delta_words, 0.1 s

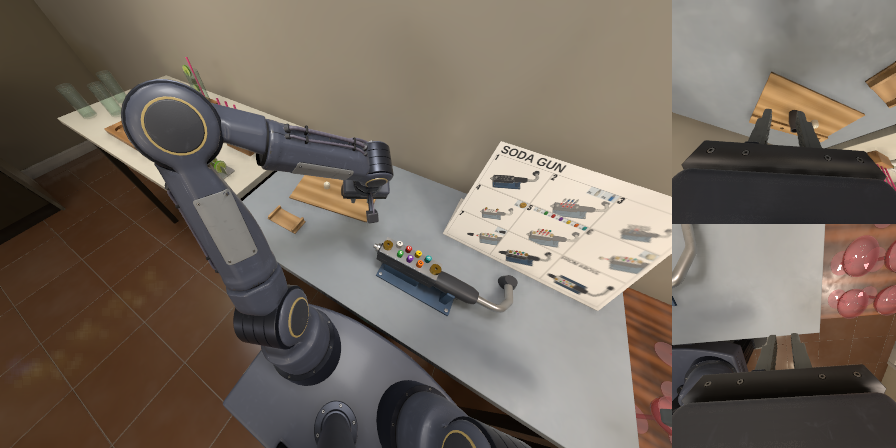R 513 437 -49, 0 100 0, 84 0 -54, 20. L 73 491 442, 0 91 42, -100 0 0, 34. Base. Head 33 54. Camera 620, 0 81 58, 100 0 0

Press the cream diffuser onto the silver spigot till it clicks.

R right 0 L left 30 down 11 away 45 tipaway 7 ccw 1 B500500500
